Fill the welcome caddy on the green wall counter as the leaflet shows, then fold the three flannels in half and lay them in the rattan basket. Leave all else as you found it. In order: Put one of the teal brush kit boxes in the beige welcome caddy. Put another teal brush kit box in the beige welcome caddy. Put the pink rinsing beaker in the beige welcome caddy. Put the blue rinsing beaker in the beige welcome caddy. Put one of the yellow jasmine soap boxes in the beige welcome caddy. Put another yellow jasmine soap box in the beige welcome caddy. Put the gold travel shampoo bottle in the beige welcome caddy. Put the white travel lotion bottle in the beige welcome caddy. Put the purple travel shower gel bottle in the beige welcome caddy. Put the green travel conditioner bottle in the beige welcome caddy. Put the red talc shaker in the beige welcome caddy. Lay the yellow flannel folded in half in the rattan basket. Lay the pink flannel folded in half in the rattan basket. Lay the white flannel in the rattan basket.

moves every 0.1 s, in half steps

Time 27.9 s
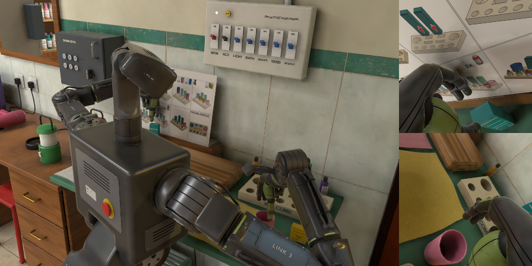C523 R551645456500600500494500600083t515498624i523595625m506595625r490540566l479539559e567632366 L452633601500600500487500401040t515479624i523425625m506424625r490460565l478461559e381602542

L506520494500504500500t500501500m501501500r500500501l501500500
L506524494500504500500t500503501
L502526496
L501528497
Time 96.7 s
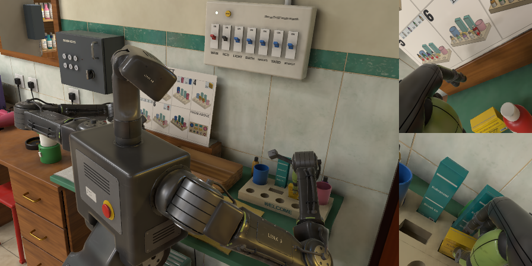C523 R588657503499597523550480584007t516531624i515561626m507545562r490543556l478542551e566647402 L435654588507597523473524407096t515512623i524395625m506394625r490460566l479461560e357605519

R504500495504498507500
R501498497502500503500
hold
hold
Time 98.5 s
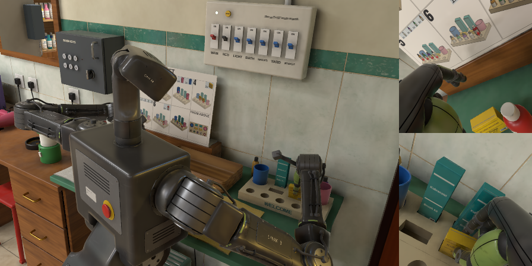C523 R588658502494596526551481584007t515531624i515561626m507545562r490543556l478542551e566648401 L435654588507597523473524407096t515512623i524395625m506394625r490460566l479461560e357605519

R502504496503498505500
R502504496502500503500
R502504496
R501504497501500502500
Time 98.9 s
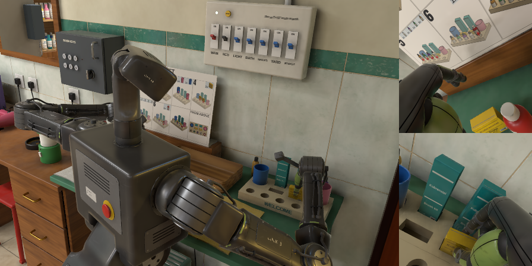C523 R588659502491596527551481584007t515531624i515561626m507545562r490543556l478542551e565648401 L435654588507597523473524407096t515512623i524395625m506394625r490460566l479461560e357605519

R501506497
R501506497
R501504497
hold
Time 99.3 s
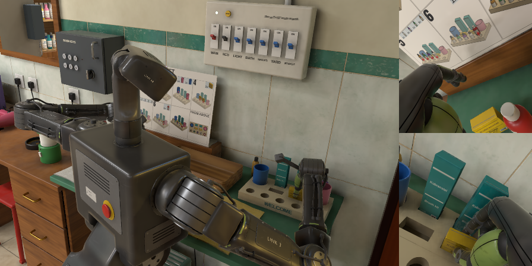C523 R588661502491596527551481584007t515531624i515561626m507545562r490543556l478542551e565649400 L435654588507597523473524407096t515512623i524395625m506394625r490460566l479461560e357605519

hold
hold
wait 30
Rt501509498i502489497
Rt501503499i501496499
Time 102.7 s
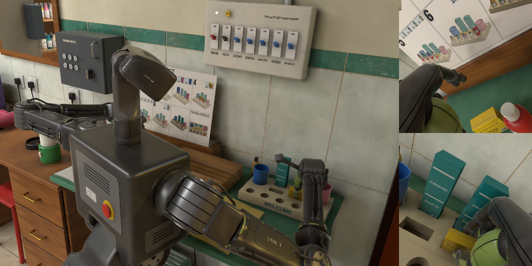C523 R588661502491596527551481584008t515530624i516561626m507545562r490543556l478542551e565649400 L435654588507597523473524407096t515512623i524395625m506394625r490460566l479461560e357605519

Rt500499500i500501500
Rt500497500i500503500
Rt500496500i499505500
Rt499494500i499508499m500500502r500499502l500499501
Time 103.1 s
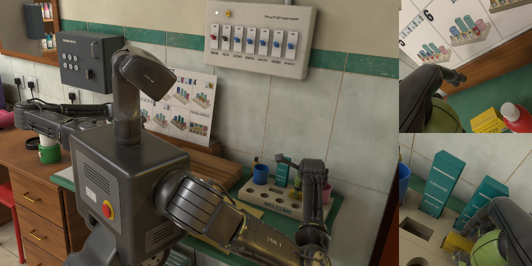C523 R588661502491596527551481584014t515527624i515565626m507545562r490543556l478542551e565649400 L435654588507597523473524407096t515512623i524395625m506394625r490460566l479461560e357605519

Rt500497500i500506499m500499507r500498506l501498505
Ri500503500m500499505r500499504l500498504
Rm500499508r500497504l501499506
R499484496r500498504
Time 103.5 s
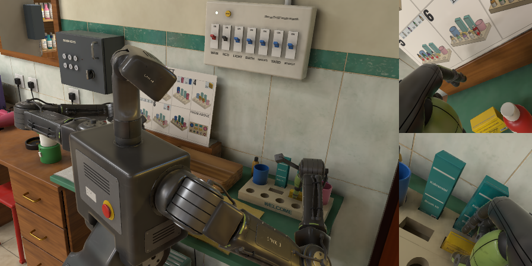C523 R588660502491596527551481584018t515524624i515570626m507543571r490540562l479539557e565649400 L435654588507597523473524407096t515512623i524395625m506394625r490460566l479461560e357605519

R497468492t500494501i500505500m500500505l501500505
R492456484497500495500t500483501i500517500l500500502
R483452475492498488500t500472500i500528500r500500502
R475452466488496482500t500473499i500526499r500501501
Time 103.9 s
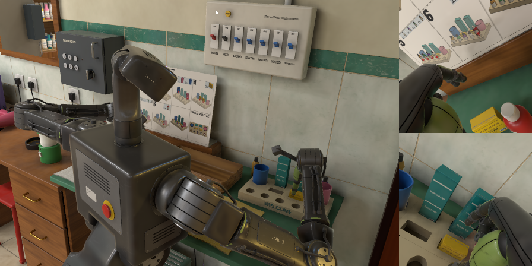C523 R586651498497597523549481585051t515503625i515593626m507543574r490539565l479539559e567646400 L435654588507597523473524407096t515512623i524395625m506394625r490460566l479461560e357605519

R471460459486496478500t500479498i500518497r500501501
R467470454487492480500r500501501
R465478451488486486500t500496499
R464486449491478494500
